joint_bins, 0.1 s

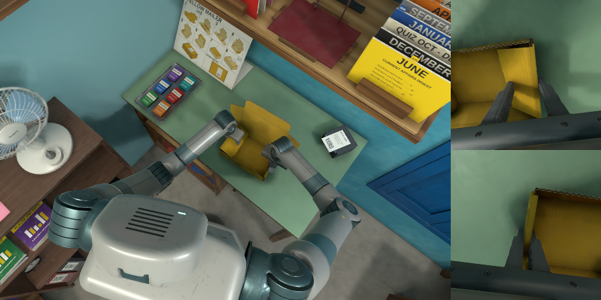R joints 39 30 -70 83 48 -76 67, 552 -200 25, 0 0 -100, 29 96 0, 9. L joints 26 -1 -33 75 14 -87 16, 614 13 64, 15 -11 -98, 29 95 -6, 50. Torso joints 923. Base. Camera 90 -107 1369, 33 10 -94, 30 -96 0

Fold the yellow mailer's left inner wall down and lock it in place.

128 128 128 128 128 128 128 14 128 127 127 126 126 129 129 94 128 128 128 128
